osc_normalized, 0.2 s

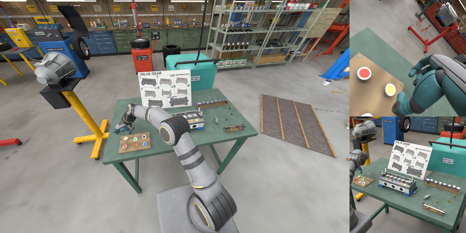R 533 340 59, 0 0 -100, 21 98 0, 22, tips 14 15 90, 14 63 91, 5 37 62. Base. Camera 19 139 652, 69 -18 -70, -24 -97 0

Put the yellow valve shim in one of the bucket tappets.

[0.000, 0.000, 0.000, 0.000, 0.000, 0.000, 0.45, 0.000, 0.000, 0.000, 0.000, 0.000, 0.000, 0.000, 0.000, 0.000, 0.000, 0.000, 0.000]
